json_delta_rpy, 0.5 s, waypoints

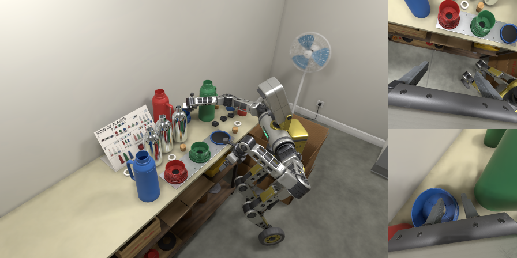R 518 -571 882, -5 -64 -77, -100 7 0, 42. L 405 245 1111, 27 -32 -91, -77 -64 0, 110. Base. Camera 696 1131 2106, -9 -76 -64, -99 12 0

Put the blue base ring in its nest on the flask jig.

{"right": {"position": {"x": 1.2, "y": 1.6, "z": -43.4}, "rotation": {"roll": 0.0, "pitch": -0.2, "yaw": -0.1}}, "left": {"position": {"x": 0.2, "y": 0.0, "z": 0.2}}}
